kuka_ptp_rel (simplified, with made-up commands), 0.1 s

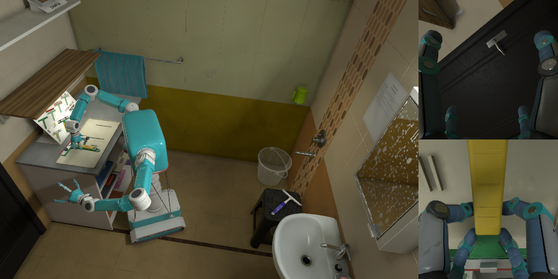R joints 106 57 -104 103 -72 68 -134, 462 -219 77, 0 0 -100, 97 25 0, 38, tips 0 -26 121, 25 0 122, 0 26 122, -26 0 122. L joints 57 98 -70 114 -129 -25 -131, 514 298 229, 69 -73 -4, -14 -7 -99, 126, tips 0 73 123, 73 0 123, 0 -73 123, -73 0 123. Torso joints 387. Base. Camera 134 1413 1541, -30 -67 -68, -94 34 7

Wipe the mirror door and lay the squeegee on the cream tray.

R: PTP_REL {A1 1.10, A2 0.44, A3 0.90, A4 3.24, A5 0.19, A6 0.33, A7 0.99}
R: GRIP(23.3)
